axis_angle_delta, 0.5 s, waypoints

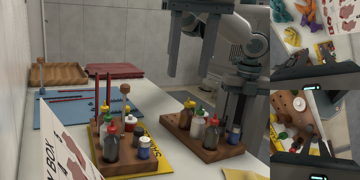R 359 202 91, 1 1 -100, -70 71 0, 31. L 651 203 308, 1 0 -100, 86 -50 0, 57. Base. Camera 1044 499 429, -61 -72 -34, -77 63 7

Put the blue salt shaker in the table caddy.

right position: 0.0 0.0 -0.7; rotation: 0.85 -0.53 0.00 0.5; gripper: 4.5
left position: 0.0 0.0 0.0
base: 0.0 0.0 0.0
